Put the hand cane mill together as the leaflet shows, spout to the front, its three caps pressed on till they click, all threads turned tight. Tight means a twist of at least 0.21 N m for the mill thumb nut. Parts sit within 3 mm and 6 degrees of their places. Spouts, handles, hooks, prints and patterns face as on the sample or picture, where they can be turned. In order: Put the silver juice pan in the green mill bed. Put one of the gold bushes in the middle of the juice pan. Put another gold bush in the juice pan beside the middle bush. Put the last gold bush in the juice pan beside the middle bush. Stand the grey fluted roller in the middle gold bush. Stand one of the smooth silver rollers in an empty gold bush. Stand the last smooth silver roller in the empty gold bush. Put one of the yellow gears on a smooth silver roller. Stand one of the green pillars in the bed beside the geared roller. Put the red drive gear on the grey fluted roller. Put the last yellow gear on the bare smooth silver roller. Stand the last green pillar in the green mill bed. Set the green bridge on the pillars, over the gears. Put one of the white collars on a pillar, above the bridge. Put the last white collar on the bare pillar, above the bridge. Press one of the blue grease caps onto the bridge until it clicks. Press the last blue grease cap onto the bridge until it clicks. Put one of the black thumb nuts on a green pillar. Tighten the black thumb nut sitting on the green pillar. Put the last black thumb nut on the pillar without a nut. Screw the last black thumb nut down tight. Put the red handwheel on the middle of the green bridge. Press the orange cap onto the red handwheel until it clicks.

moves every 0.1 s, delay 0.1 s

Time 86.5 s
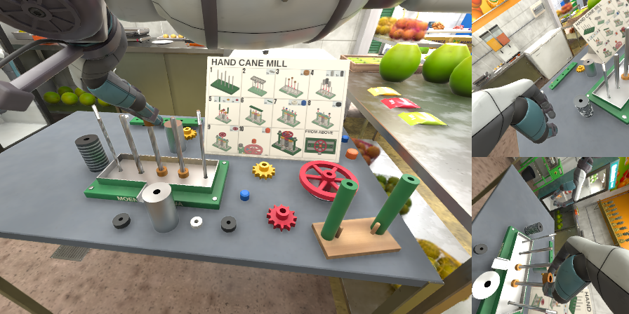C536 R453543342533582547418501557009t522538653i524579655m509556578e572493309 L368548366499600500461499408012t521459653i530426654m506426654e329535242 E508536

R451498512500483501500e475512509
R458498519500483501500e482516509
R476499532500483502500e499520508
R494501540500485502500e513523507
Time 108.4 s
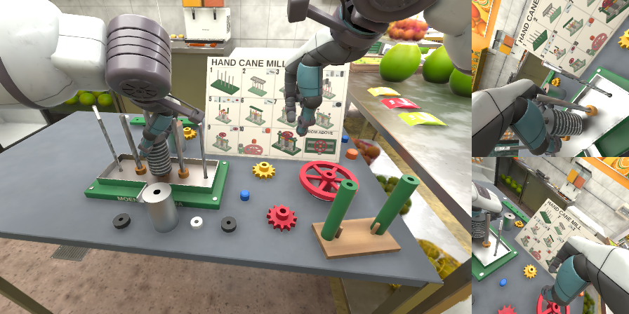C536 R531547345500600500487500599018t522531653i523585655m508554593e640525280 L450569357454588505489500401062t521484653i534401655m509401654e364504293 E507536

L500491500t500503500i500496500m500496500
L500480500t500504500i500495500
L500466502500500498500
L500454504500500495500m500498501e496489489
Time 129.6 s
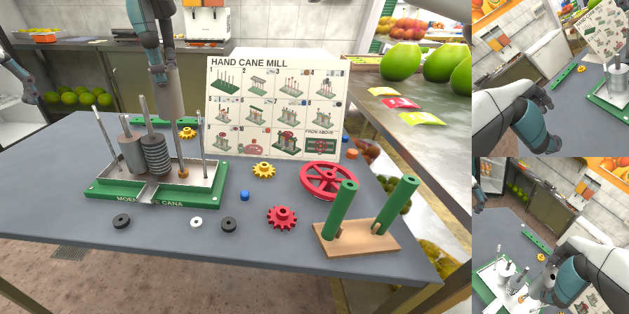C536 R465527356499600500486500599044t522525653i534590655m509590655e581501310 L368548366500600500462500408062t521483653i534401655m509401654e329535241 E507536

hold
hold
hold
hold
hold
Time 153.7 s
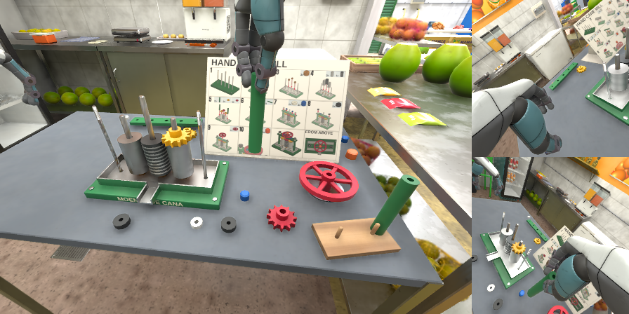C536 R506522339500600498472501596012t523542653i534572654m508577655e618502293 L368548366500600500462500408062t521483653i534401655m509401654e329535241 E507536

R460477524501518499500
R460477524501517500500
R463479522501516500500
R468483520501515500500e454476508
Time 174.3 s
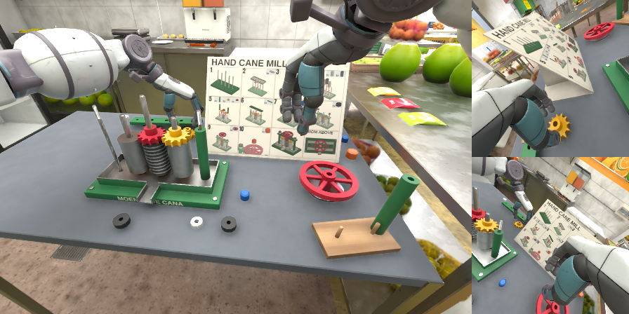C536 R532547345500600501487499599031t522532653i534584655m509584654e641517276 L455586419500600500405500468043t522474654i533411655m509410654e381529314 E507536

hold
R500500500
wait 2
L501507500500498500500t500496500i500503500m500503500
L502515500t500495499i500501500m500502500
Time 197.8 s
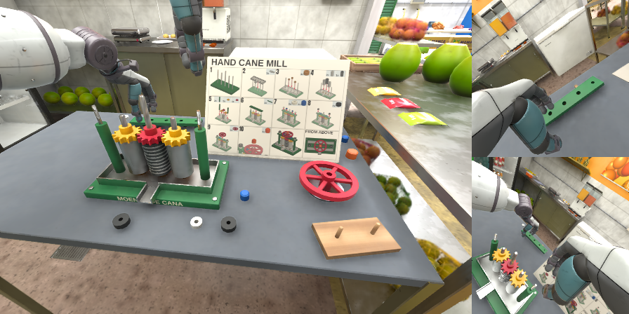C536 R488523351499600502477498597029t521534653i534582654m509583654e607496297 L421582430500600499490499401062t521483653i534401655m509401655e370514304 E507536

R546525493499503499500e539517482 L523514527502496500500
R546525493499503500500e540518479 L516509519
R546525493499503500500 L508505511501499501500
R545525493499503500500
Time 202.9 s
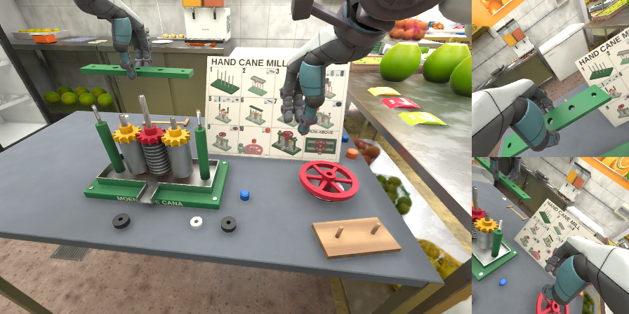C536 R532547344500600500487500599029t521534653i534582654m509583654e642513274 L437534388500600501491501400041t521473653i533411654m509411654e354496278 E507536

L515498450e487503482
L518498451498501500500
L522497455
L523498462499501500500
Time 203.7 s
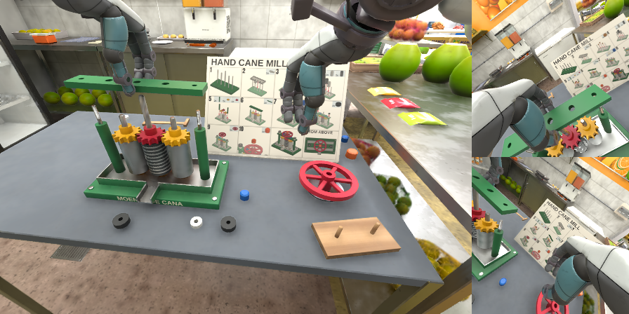C536 R532547344500600500487500599029t521534653i534582654m509583654e642513274 L450535357500600501489501401041t521473653i533411654m509411654e350496270 E508536

hold
hold
hold
hold
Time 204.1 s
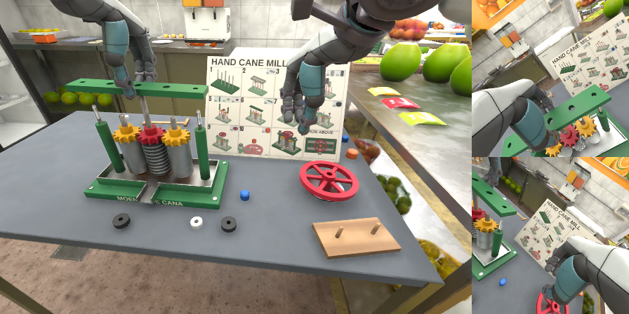C536 R532547344500600500487500599029t521534653i534582654m509583654e642513274 L450535357500600500489500401041t521473653i533411654m509411654e350496270 E508536

hold
L501500500500501499500
L501502499499502498500
L500503499
L500504500500500499500
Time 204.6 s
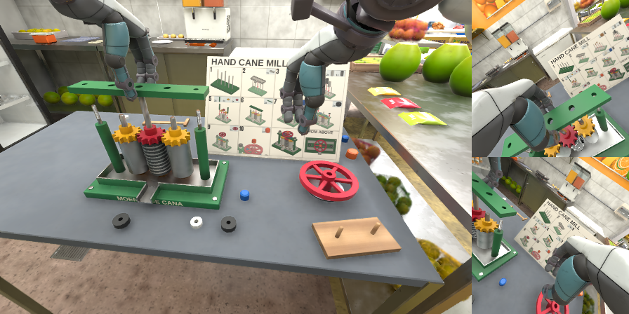C536 R532547344500600500487500599029t521534653i534582654m509583654e642513274 L450536357502600499488499401041t521473653i533411654m509411654e349497270 E508536

L500505500
L500505500
L500504500
L500505500
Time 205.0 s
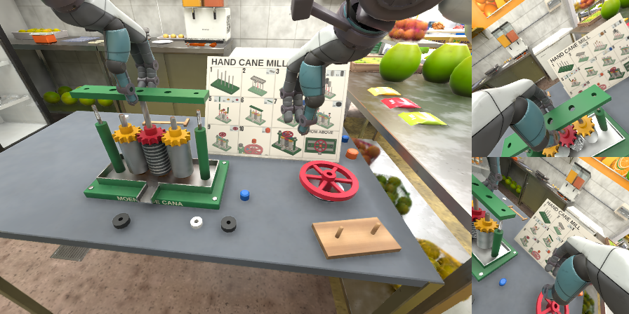C536 R532547344500600500487500599029t521534653i534582654m509583654e642513274 L450538357502600499488500401041t521473653i533411654m509411654e349498270 E507536

L500505500
L500505500e498506502
L500504500e498506502
L500504500e498503500
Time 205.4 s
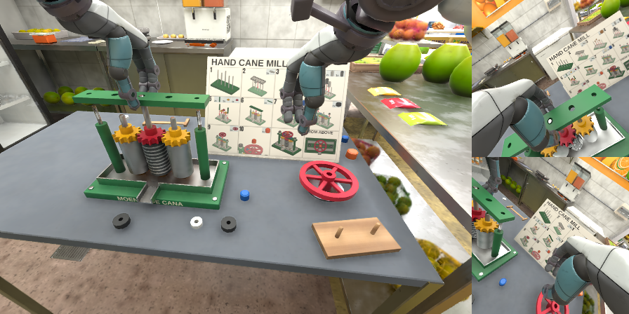C536 R532547344500600500487500599029t521534653i534582654m509583654e642513274 L450541357502600499488500401041t521473653i533411654m509411654e348500271 E508536

L501502500
L501501500
hold
hold
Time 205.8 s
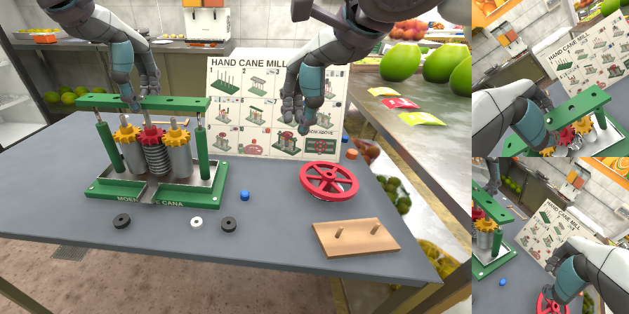C536 R532547344500600500487500599029t521534653i534582654m509583654e642513274 L451542357502600499488500401041t521473653i533411654m509411654e348501271 E508536

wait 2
L500500500
L500502500
L500504500
L500505500
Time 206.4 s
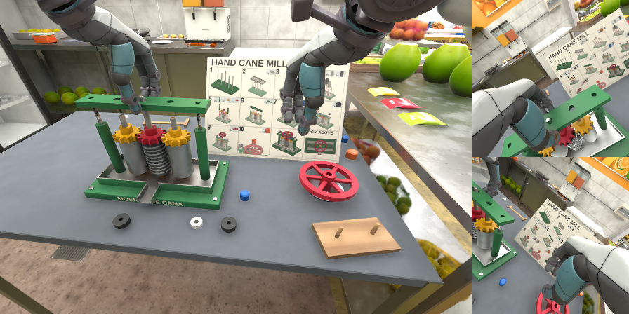C536 R532547344500600500487500599029t521534653i534582654m509583654e642513274 L451544357502600499488500401041t521473653i533411654m509411654e348501271 E507536

L500505500
L500505500
L500504500
L500504500
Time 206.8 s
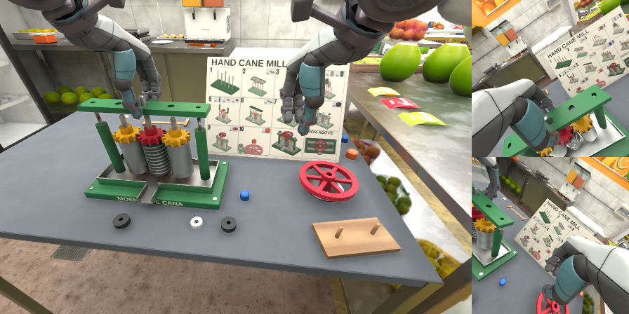C536 R532547344500600500487500599029t521534653i534582654m509583654e642513274 L451546357502600499488500401041t521473653i533411654m509411654e348502271 E507536

L500503500
hold
hold
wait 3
L500506500
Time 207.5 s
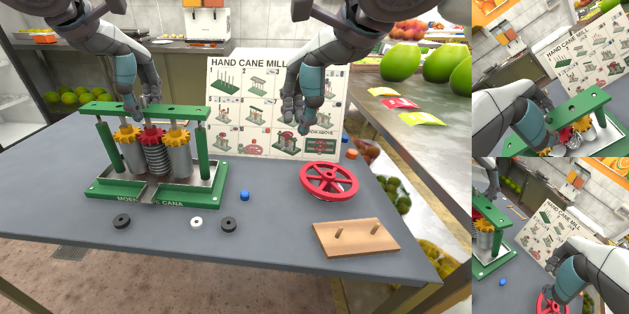C536 R532547344500600500487500599029t521534653i534582654m509583654e642513274 L451547357502600499488500401041t521473653i533411654m509411654e347502271 E507536

L500513500
L500517500
L500516500
L500512500t501470492i499515496m500514496
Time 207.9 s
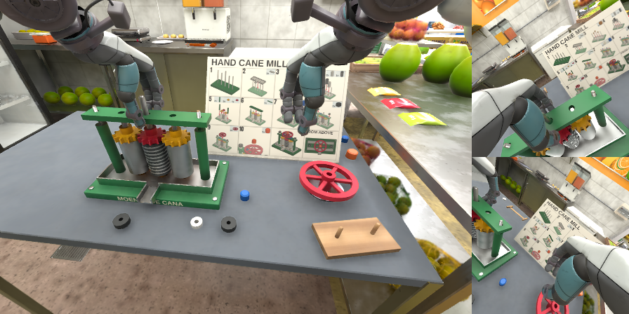C536 R532547344500600500487500599029t521534653i534582654m509583654e642513274 L451553357502600499488500401041t521473653i533411655m509411654e347504271 E507536

L500505500
L500501500
hold
hold
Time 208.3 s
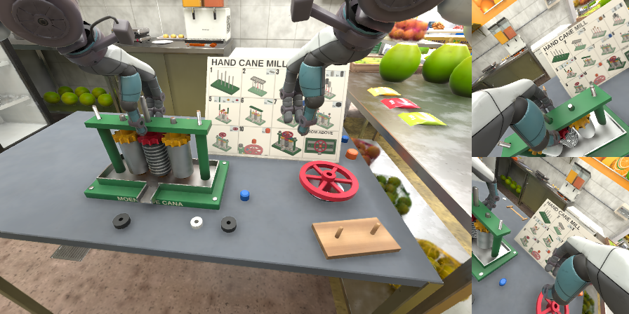C536 R532547344500600500487500599029t521534653i534582654m509583654e642513275 L450556357502600499488500401041t521473653i534412654m509411654e347504271 E507536

Lt501477495i499511498m499511498
Lt500492499i500504499m500504499
Lt500501500i500499500m500499500
hold
Li500499500m500499500
Lt500500499i500499500m500499500
Lt500502500i500497500m500497500
Lt500505500i500494500m500494500
Li500496500m500496500
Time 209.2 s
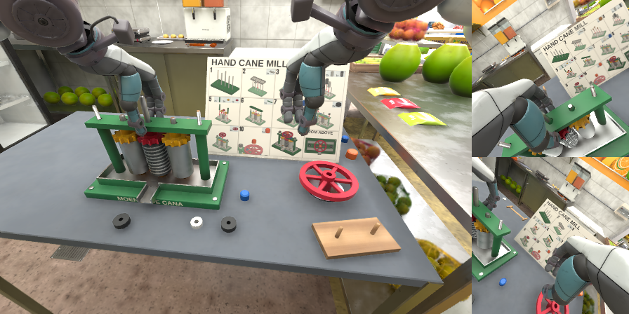C536 R532547344500600500487500599029t521534653i534582654m509583654e642513275 L451555357502600499488500401048t521477653i534408654m509408654e347504271 E507536

Lt500502500
hold
Lt500499500
hold
L500499500
L500493500
L499484502
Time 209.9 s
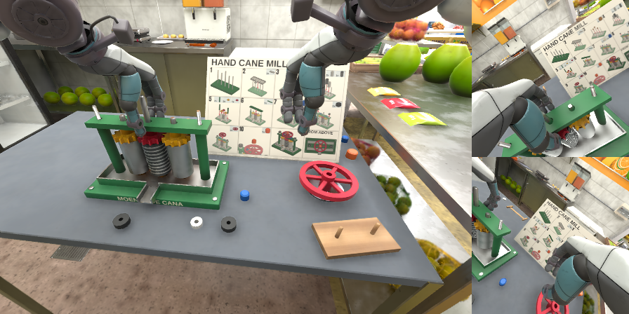C536 R532547344500600500487500599029t521534653i534582654m509583654e642513274 L450555357502600499488500401054t521479653i534405654m509405655e347504271 E508536

L491477513500499500500
L483476525500498500500e503496502
L485484521e501500502
L493495509
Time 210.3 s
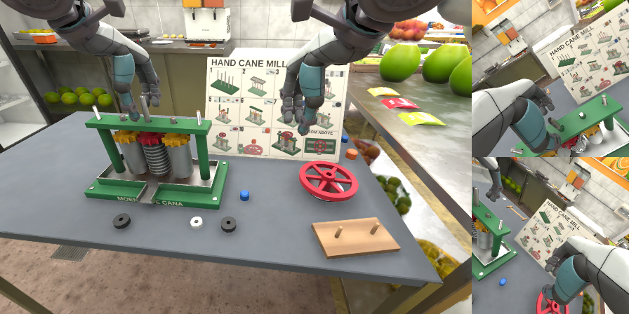C536 R532547344500600500487500599029t521534653i534582654m509583654e642513275 L446546364503600499490500401054t521479653i534405654m509405655e348502271 E508536

hold
hold
hold
L500500500
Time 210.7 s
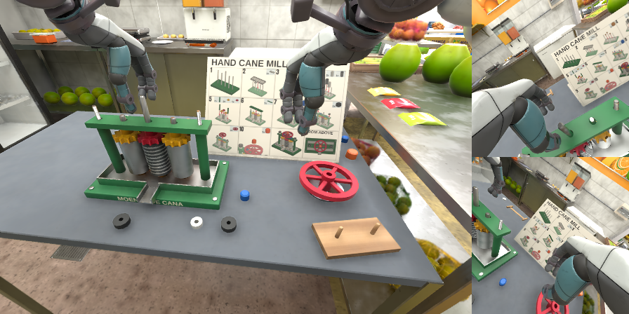C536 R532547344500600500487500599029t521534653i534582654m509583654e642513275 L445545365503600499490500401054t521479653i534405654m509405655e348502271 E508536

Lm500501500
Lt500506501i498492502m499509496
Lt500518502i494480502m498530478
Lt500525501i493472500m498535459
Lt501528497i491478497m500529447
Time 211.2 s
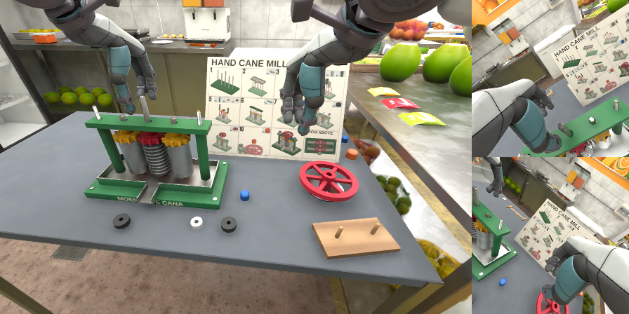C536 R532547344500600500487500599029t521534653i534582654m509583654e642513275 L445545365502600499490500401062t521491655i530391657m508426641e348502271 E507536

Li493485496m501513465
Lm501504481
Lt500504499m501501493
Li499498499
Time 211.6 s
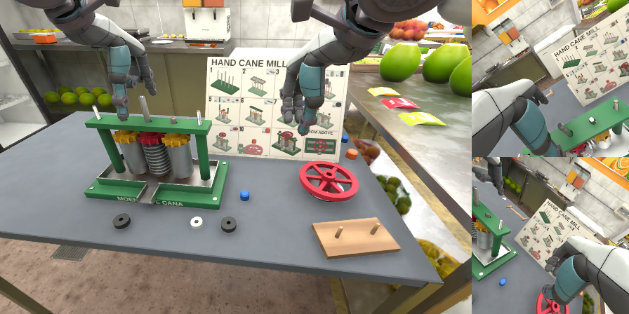C536 R532547344500600500487500599029t521534653i534582654m509583654e642513275 L445545365502600499490500401084t522513652i522371653m508446596e348502271 E507536

Lm500500498
hold
L499497501t500491502i500502501
L497490504500499500500t500488502i500505502
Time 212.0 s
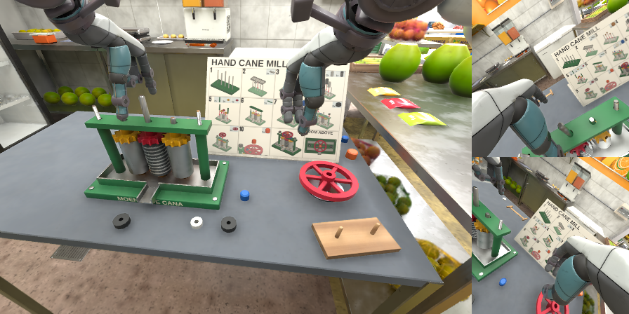C536 R532547344500600500487500599029t521534653i534582654m509583654e642513275 L445545365502600499490500401085t522514652i522371653m508446593e348502271 E507536

L493487511500498500500t500486501i500509502
L484491524500498501500t500488500i500510501
L475496535500497501500t500490500i500510500
L471500542500497500500t500490500i500507499
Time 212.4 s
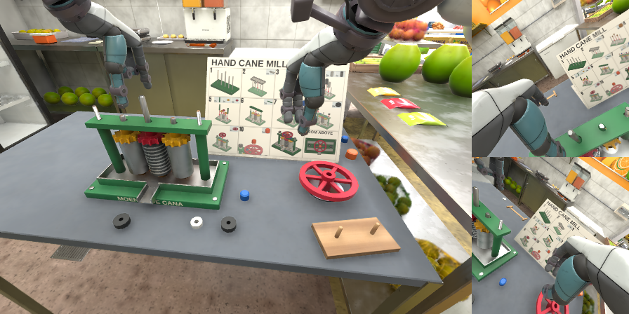C536 R532547344500600500487500599029t521534653i534582654m509583654e642513275 L440541373502600499492499400063t522497653i522383656m508446593e349501273 E508536

L470504543501497500500t500491498i500507499e504506510
L470508543501497500500t500490492i499508500
L470514542501496501500t502489484i500510496
L471519541501496501500t502490482i500511490
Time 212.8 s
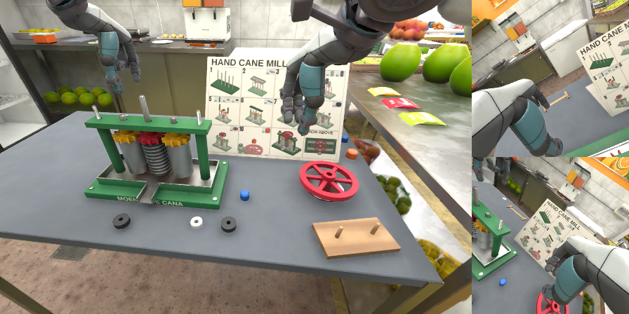C536 R532547344500600500487500599029t521534653i534582654m509583654e642513275 L427543391502600499497499400045t522484649i521392655m508446593e352502278 E507536

L473525539501497501500t502493487i502510485
L474528537501497500500t501494494i503509484
L475531536501497500500t500494498i503509490
L476533536501497501500i501504496e508512516
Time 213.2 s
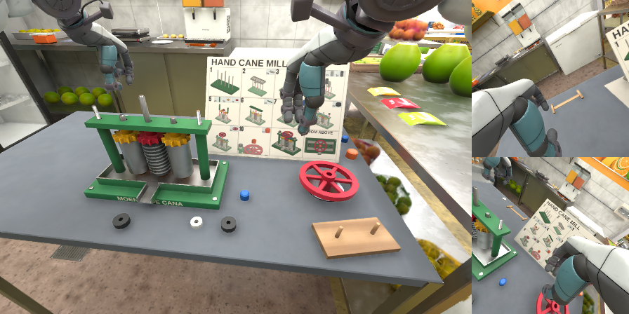C536 R532547344500600500487500599029t521534653i534582654m509583654e642513275 L415554408502600499502499400027t525474633i524407637m508446593e355505284 E508536

L476533535501497501500t500499500i501503499e509513517
L476533535501496501500t500501500i500503500e511512518
L476532536501496501500t500500501
L476532536501497500500t500498499i500503499m500500499
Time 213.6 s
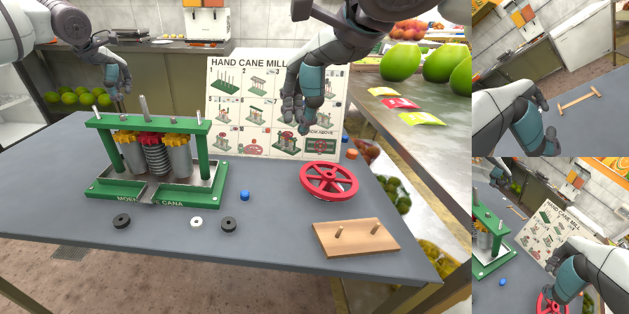C536 R532547344500600500487500599029t521534653i534582654m509583654e642513275 L405568423501600499507499400023t524472633i525412635m508446593e361510293 E507536

L476532535501497500500t499500500i500501500
L476533535502497501500t500499500
L476532536502497501500i500499500
L476532536501497501500m500500501
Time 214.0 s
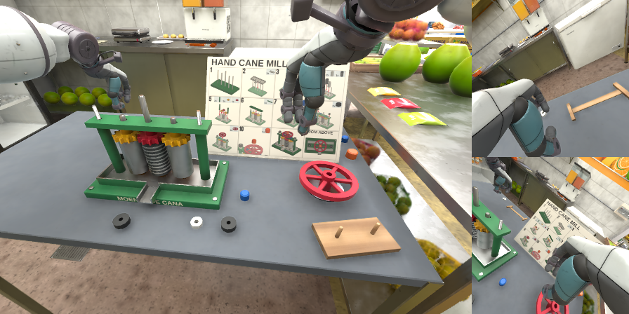C536 R532547344500600500487500599029t521534653i534582654m509583654e642513275 L394582438501600499511499401021t524471633i525414635m508446592e369517303 E507536

L476532535501497501500
L478531533501497501500
L481526528501497501500
L487518521
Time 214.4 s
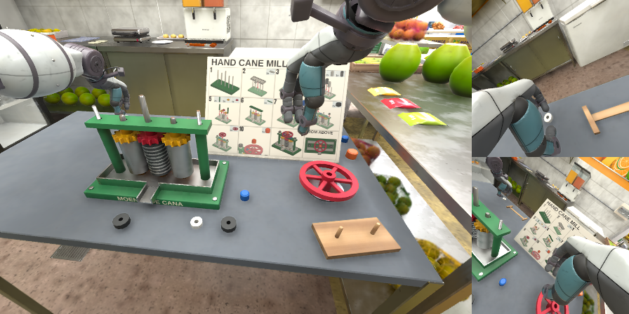C536 R532547344500600500487500599029t521534653i534582654m509583654e642513274 L384595453501600499515499401021t524470633i525413635m508446593e382528315 E508536

L492511513501499501500
L497505505
L499501501
hold
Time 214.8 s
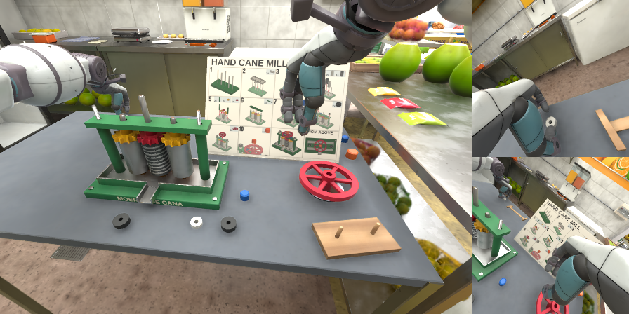C536 R532547344500600500487500599029t521534653i534582654m509583654e642513274 L380599457500600499517499401021t524470633i525413635m508446593e387531318 E508536

hold
hold
hold
hold
L500501500
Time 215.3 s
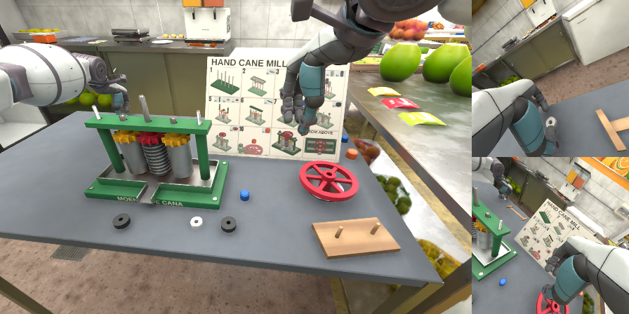C536 R532547344500600500487500599029t521534653i534582654m509583654e642513275 L381599457500600500517500401021t524470633i525413635m508446593e387531318 E507536

L499503500500499500500
L498505500
L498505500
L499505500
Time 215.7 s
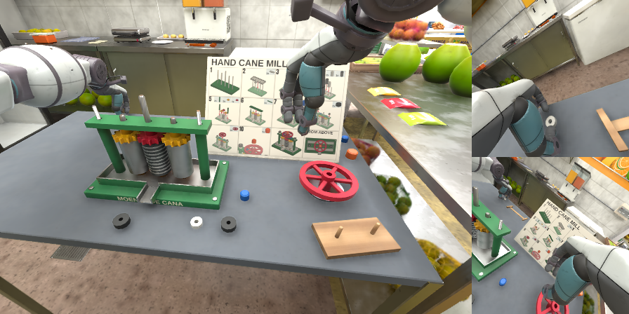C536 R532547344500600500487500599029t521534653i534582654m509583654e642513274 L380600457500600500518500402021t524470633i525413635m508446593e387532318 E508536

L500505500
L500506500
L500506500
L500506500
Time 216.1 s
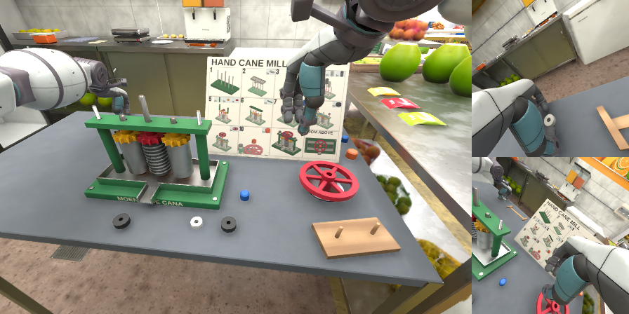C536 R532547344500600500487500599029t521534653i534582654m509583654e642513275 L380602458500600500518500402020t524470633i525413634m508446593e387533319 E507536

L500500500i500500501
hold
hold
hold
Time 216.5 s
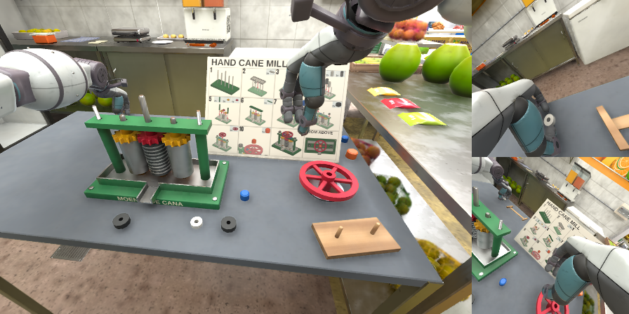C536 R532547344500600500487500599029t521534653i534582654m509583654e642513275 L380602458500600500518500402020t524470633i525413635m508446593e387533319 E507536

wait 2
Lt500498500i500502500
Lt500495500i500505500
hold
Li501505500
Li501505500
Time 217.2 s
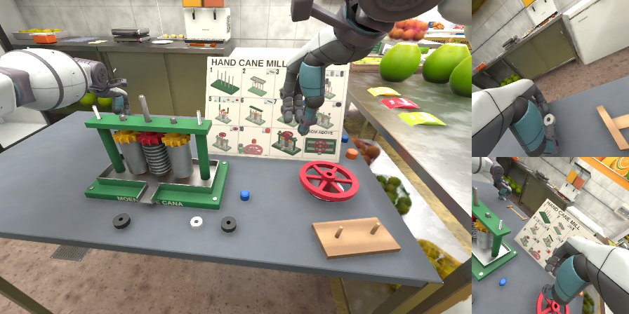C536 R532547344500600500487500599029t521534653i534582654m509583654e642513275 L380602458500600500518500402014t524466633i526418635m508446593e387533319 E507536

Lt500499500
Lt500498500i500504501
Lt500501500i499500500
Lt500499499i500502499m500500497
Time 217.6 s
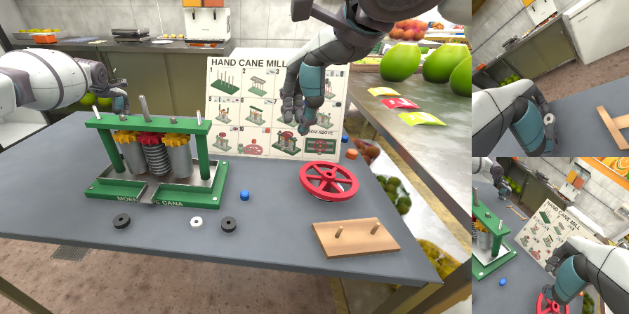C536 R532547344500600500487500599029t521534653i534582654m509583654e642513275 L380602458500600500518500402011t524465634i526422635m508446593e387533319 E507536

L500502500m500501496
Lt501496499i501504499
Lm500500496
Lm501500496
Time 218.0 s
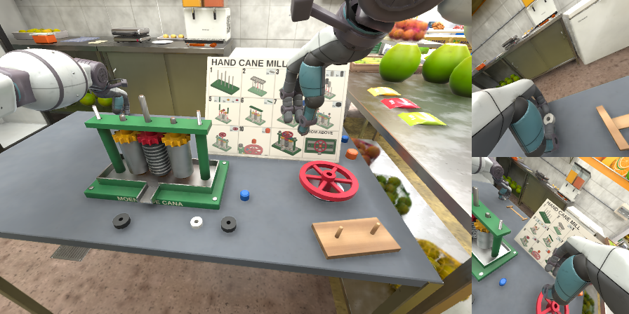C536 R532547344500600500487500599029t521534653i534582654m509583654e642513275 L380602458500600500518500402010t524465633i527422635m508447590e387533319 E507536

Lt500497499m501500496
Lm500500496
Lm500500496
hold
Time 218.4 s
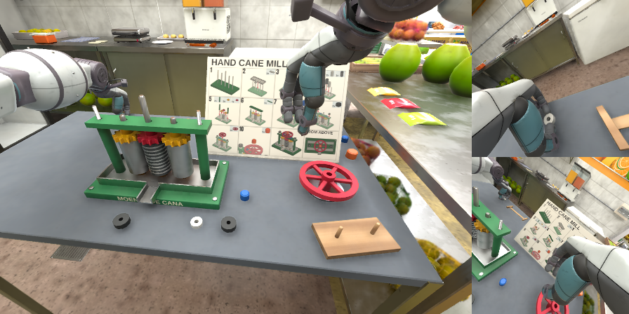C536 R532547344500600500487500599029t521534653i534582654m509583654e642513275 L380602458500600500518500402010t524464633i527423635m509446584e387533319 E507536

L500499500m500499498
L501492499
L502483497
L506475485501501500500
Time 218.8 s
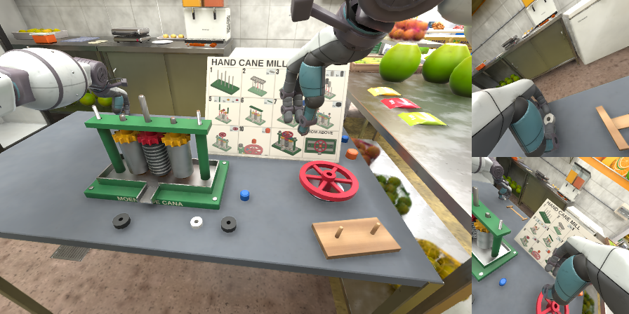C536 R532547344500600500487500599029t521534653i534582654m509583654e642513274 L380600457500600500518500402010t524464633i527422635m509445582e386531318 E507536

L511472471501502500500
L514472460500503500500
L517474456499504499500
L519476455499504499500
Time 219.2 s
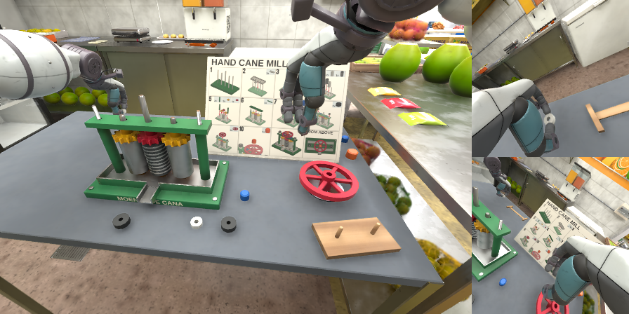C536 R532547344500600500487500599029t521534653i534582654m509583654e642513275 L385589444499600501514501401010t524464633i527422635m509445582e369518304 E507536

L519476455499504499500
L518475455499504499500
L518475455499504499500e473495468
L519475455498504499500
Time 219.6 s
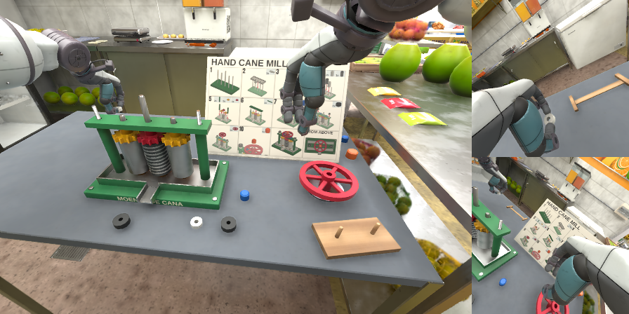C536 R532547344500600500487500599029t521534653i534582654m509583654e642513274 L393578425500600502509502400010t524464633i527422635m509445582e356513288 E507536

L519476455498504499500
L519476455499504500500
L519475455499504500500
L519474455498504499500
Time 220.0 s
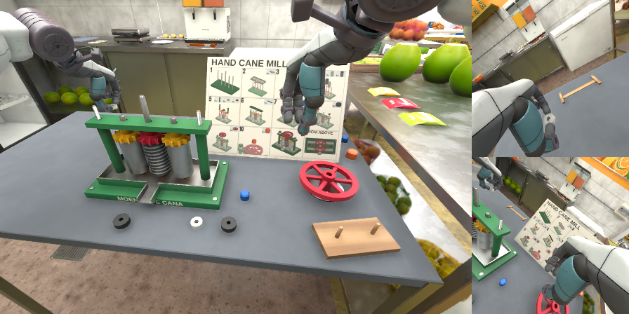C536 R532547344500600500487500599029t521534653i534582654m509583654e642513274 L402568405499600502503502400010t524464633i527422635m509445582e347512275 E508536

L519475455498504499500
L518476455499504500500
L518475455499504500500e488506479
L519475455498505500500
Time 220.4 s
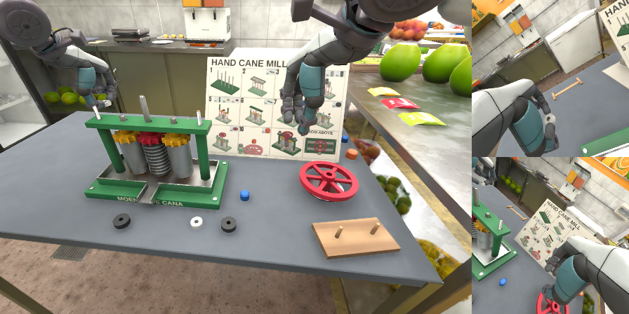C536 R532547344500600500487500599029t521534653i534582654m509583654e642514275 L410557386500600502497502400010t524464633i527422635m509445582e341513265 E507536

L519476456498505499500
L518476458499504499500
L516479462499503500500
L511490473
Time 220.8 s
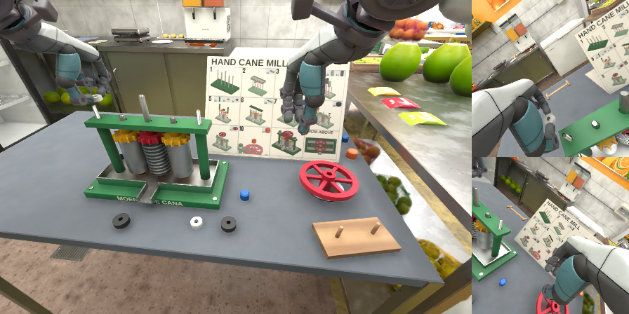C536 R532547344500600500487500599029t521534653i534582654m509583654e642513274 L418547367500600502491502400010t524464633i527422635m509445582e337514257 E508536

L506501485498502500500
L502505494
hold
hold
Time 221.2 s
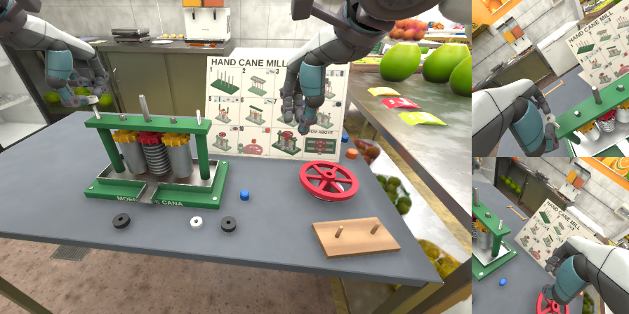C536 R532547344500600500487500599029t521534653i534582654m509583654e642513274 L420546361500600500489500401010t524464633i527422635m509445582e336515256 E507536

hold
hold
hold
hold
L501501500
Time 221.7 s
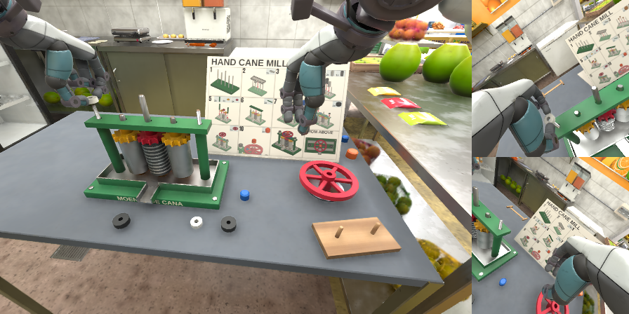C536 R532547344500600500487500599029t521534653i534582654m509583654e642513274 L420546361500600500489500401010t524464633i527422635m509445582e336515256 E507536

L501503500
L500505499
L500506499
L500506500
